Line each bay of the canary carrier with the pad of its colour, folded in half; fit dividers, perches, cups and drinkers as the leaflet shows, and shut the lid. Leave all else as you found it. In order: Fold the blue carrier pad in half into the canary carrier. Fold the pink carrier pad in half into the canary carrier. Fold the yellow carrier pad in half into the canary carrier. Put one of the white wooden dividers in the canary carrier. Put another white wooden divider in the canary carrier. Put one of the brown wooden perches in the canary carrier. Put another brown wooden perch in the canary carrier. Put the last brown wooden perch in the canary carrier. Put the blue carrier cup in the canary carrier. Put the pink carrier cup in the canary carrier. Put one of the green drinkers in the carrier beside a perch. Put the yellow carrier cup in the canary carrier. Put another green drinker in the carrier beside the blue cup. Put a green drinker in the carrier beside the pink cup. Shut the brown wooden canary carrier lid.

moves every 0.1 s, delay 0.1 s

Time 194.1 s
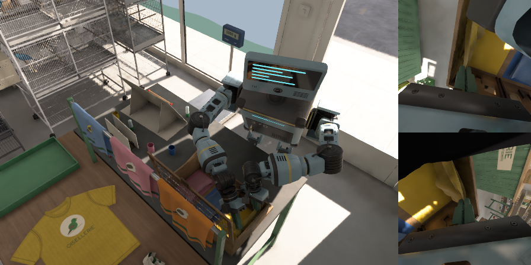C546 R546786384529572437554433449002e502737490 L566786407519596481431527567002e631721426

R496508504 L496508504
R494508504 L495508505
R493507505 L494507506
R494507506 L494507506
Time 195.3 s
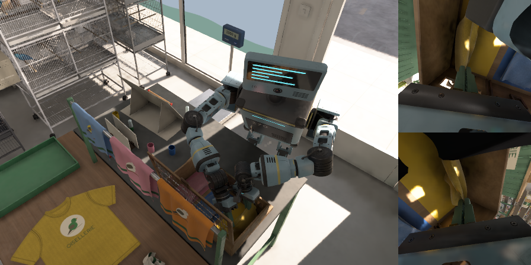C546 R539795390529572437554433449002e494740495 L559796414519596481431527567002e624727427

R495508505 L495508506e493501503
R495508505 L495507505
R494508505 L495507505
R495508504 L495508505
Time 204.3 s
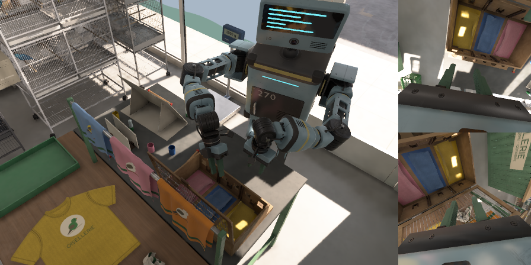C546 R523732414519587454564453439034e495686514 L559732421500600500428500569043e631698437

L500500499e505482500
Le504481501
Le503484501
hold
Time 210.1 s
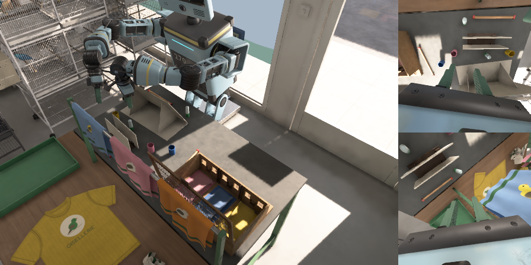C546 R379732522506587450545453424034e380686626 L416731518500600500450500587043e492687514

hold
hold
R500504501501504498500 L502502500500504501500
R502509502503508496497 L505504498500509502497
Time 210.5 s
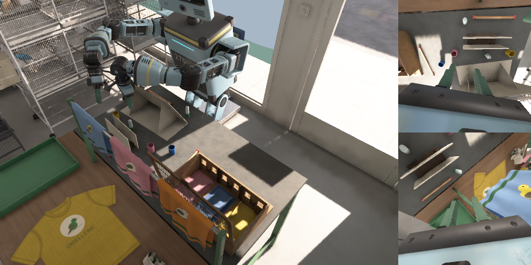C546 R379732522506587450544453423034e380686626 L416731518500600500451500587043e492687514

R504514502505511495500 L508505497501513503500
R504516502505513494500 L509506497501515504497
R503517503505515493500 L510507496501516504500
R503518504506515492500 L510508497500517504500
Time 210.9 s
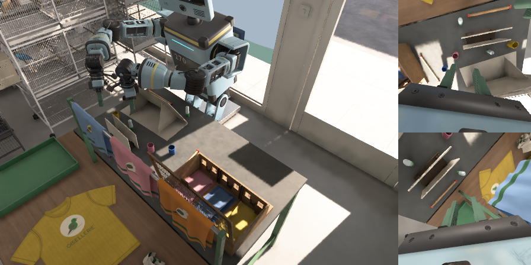C546 R381738523504589456525456414031e381687625 L420734517495600502469497595039e497689509

R504517504506515492500 L510508497500518504500
R504517503506515493500e504501494 L510507497501517504496
R504517503506515493500 L510506497501517504500
R504517503506515493497 L511507497501517504500
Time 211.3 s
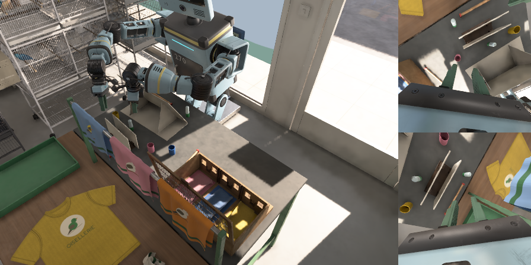C546 R382746524505593463500463407031e382688622 L424737516489599504496495600035e505693505

R504518504506515493500 L510508497501517504500e516505492
R504517503506515493500 L510507498501517504496
R504517503506515493500 L510507498501517504500
R504518504505515493500 L511508498501517504500
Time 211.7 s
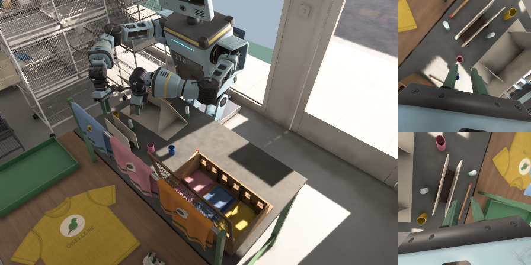C546 R384753526507595470474473407028e383691619 L429740515485598509522495597031e512696501

R504517503505515493500 L510507497501517504500
R504517503506515492497 L510507497501517504496
R505517504506515492500e504506493 L511507498500517504500
R504516503506515493500 L511507498500517504500
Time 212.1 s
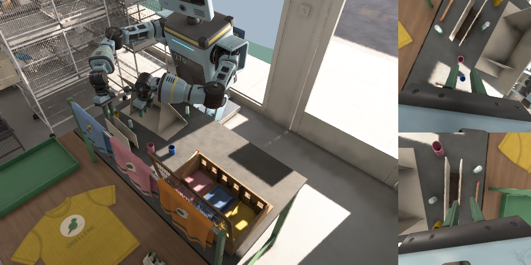C546 R386760527511596475453483413026e385695617 L433743514482597514544496589027e519700499

R505516503506514493500 L510506498501517504500
R505518503505514493500 L510507497501516504497
R503513502504512495500 L508506498501513503500
R502508502503508497500 L506503499500509502500
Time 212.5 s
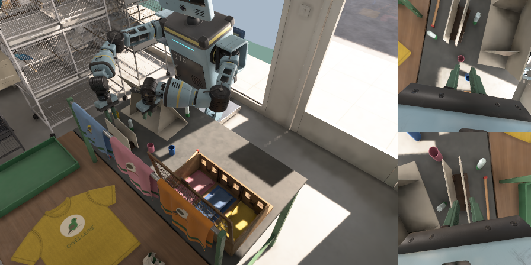C546 R388768529517597481432498427025e386699615 L438746512480596520568499574024e525704497

R501504501 L503502500500504501500
R500501500500501499500 L501501500
R500500500 L500500500500500500500
hold
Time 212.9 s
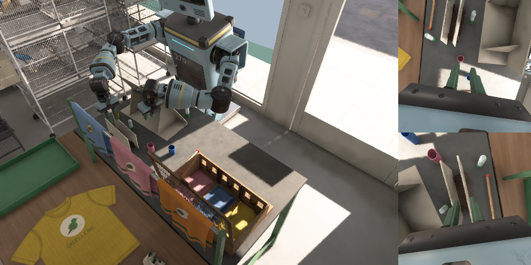C546 R388770529519597482428501430025e386700614 L439747513480596521572500570024e526705497

R500501500
R499506500
R499512501
R498518501
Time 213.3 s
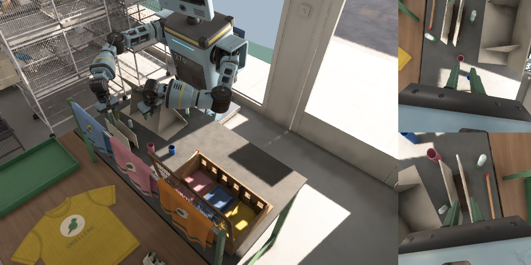C546 R388772529519597482428501430025e386701614 L439747512480596521572500570024e527705497

R497521500
R499523499
R501523498e506511493
R502523497e507510492
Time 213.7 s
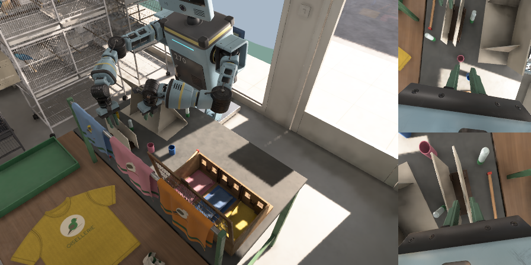C546 R388781529519597482429501430025e387707613 L439747512480596521572500570024e526705497

R503521496
R503518497
R502511497
hold
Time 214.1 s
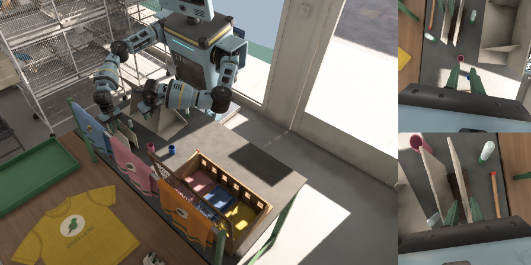C546 R389789528519597482428501430025e390712610 L439747512480596521572500570024e526705497

R501502500
hold
R500500500501500500475
hold
R500500500
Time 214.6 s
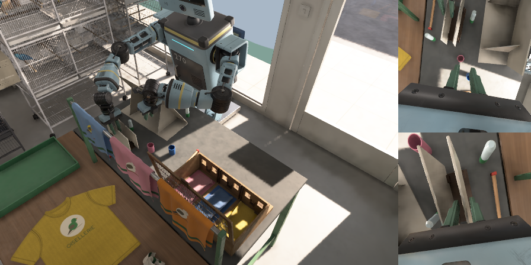C546 R389790527519597482429501430020e391713609 L439747513480596521572500570024e526705497

hold
hold
hold
R500494500 L494501503
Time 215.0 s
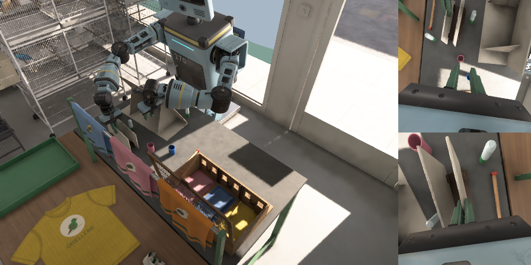C546 R389790527519597482429501430005e391713609 L439747512480596521572500570024e526705497

R500486500 L488502506
R499477500 L482503509e483497504
R499474501 L478504511
R497473503 L477503512
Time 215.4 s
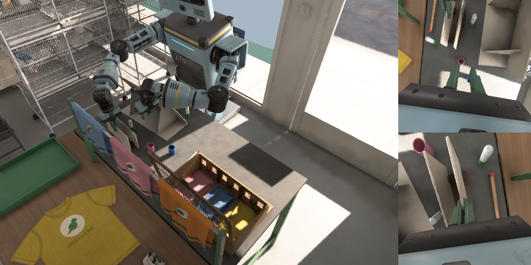C546 R389785527518597482428501430005e390709610 L434748515480596521572500570024e522705498

R493475507 L477504512
R488479512 L477504511
R485483516e487486517 L477504511
R483486518e488487518 L476504512
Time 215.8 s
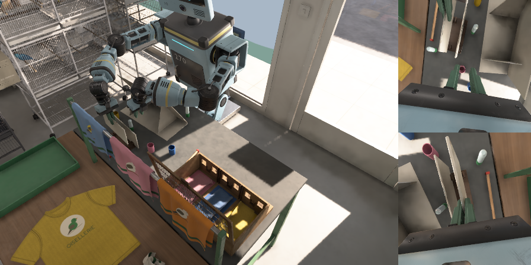C546 R386774530518597482428501430005e386703615 L424749520480596521572500569024e511705501

R482485518e488489518 L476505512
R483485517e490492518 L477507512
R484487517e491493517 L480511511
R483485517e491490518 L482514510
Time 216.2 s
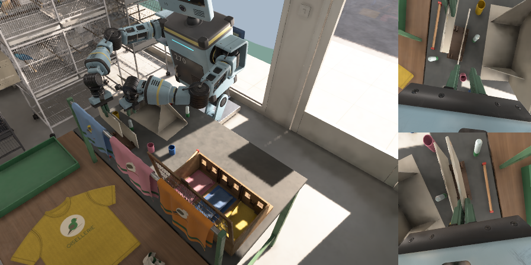C546 R378768538519597483428501430005e381698622 L414752525480596521572500570024e501706506

R483486518500500500500e492492517 L485519509
R483486518e492493517 L487521508
R483484517e493492516 L487520508
R483487518e494494515 L487523509
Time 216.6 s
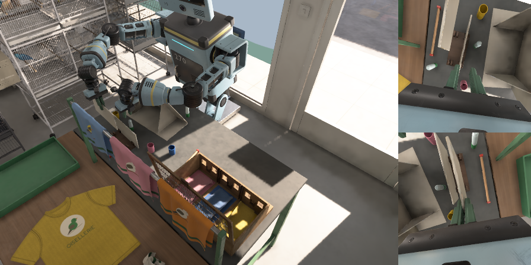C546 R370761546518597482428501430005e377694630 L407759529480596521572500569024e495709511

R483486516e495494515 L487520508
R487488513e496494512 L490516507
R492494509 L494512505
R496496504 L497505502
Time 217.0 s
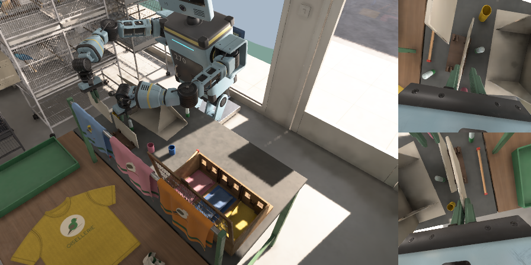C546 R364756553519597482428501430005e374692636 L401768533480596521572500569024e489714515

R498498501
hold
hold
L499505501
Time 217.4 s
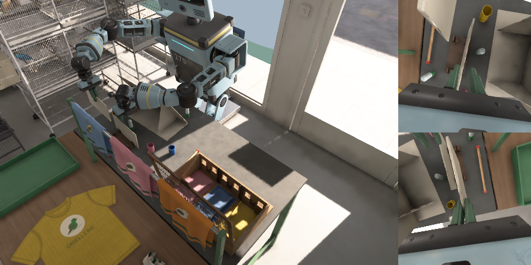C546 R362755554519597482428501430005e374692637 L400770533480596521572500569024e489714516

L497511502
L496518504
L495521505
L495524506
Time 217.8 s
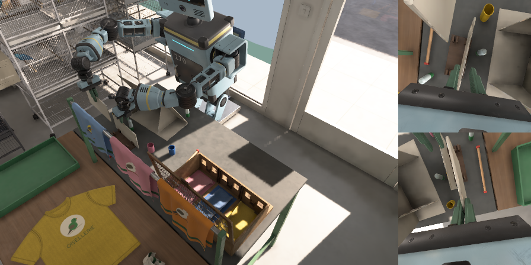C546 R362755554518597482428501430005e374692637 L400773534480596521572500570024e487717517

L494523505
L495523505e493508511
L495522505e494507510
L496518504
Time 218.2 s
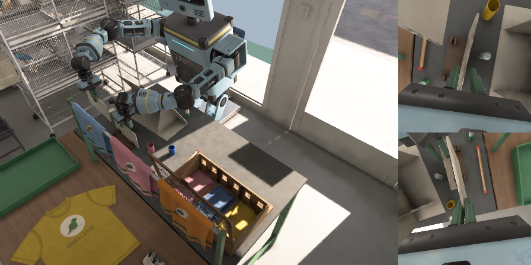C546 R362755554518597482428501430005e374692637 L397784536480596521572500570024e485722522

L498514503
L499505501
hold
hold
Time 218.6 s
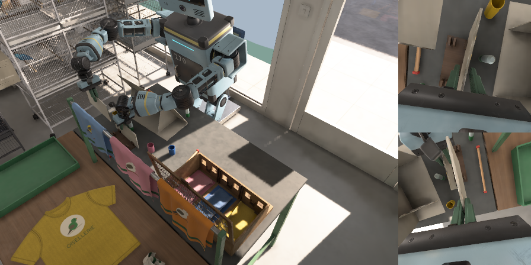C546 R362755554518597482428501430005e374692637 L396790538480596521572500569024e483724524

L500500500500500500476
hold
hold
hold
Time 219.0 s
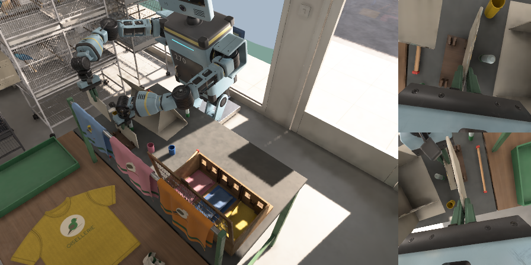C546 R362755554519597482428501430005e374692637 L396790538480596521572500569005e483724524

hold
hold
L500492500
L500484500
L500476500
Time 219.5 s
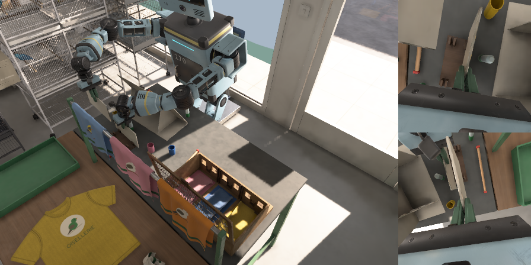C546 R362755554519597482428501430005e374692637 L396789538480596521572500569005e483724524

L501472499
L505471495
L511474492
L517479488
